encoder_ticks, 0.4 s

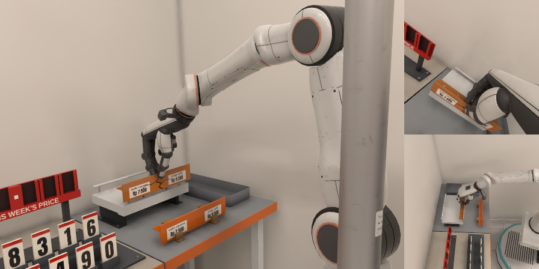R joints -3 6 106 9 33 -33, 675 89 146, 8 3 -100, 96 26 9, 0, tips 21 56 176, 33 76 177, 8 75 178, -15 60 80, -31 60 72. Torso joints 370. Camera -350 569 474, 83 -52 -19, -53 -84 -4
2012,2113,3249,2154,2423,1671,0,21,56,176,33,76,177,8,75,178,-15,60,80,-31,60,72,370

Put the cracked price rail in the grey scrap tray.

2013,2108,3231,2073,2437,1779,0,25,81,166,30,64,173,8,63,171,-15,61,80,-31,60,72,370
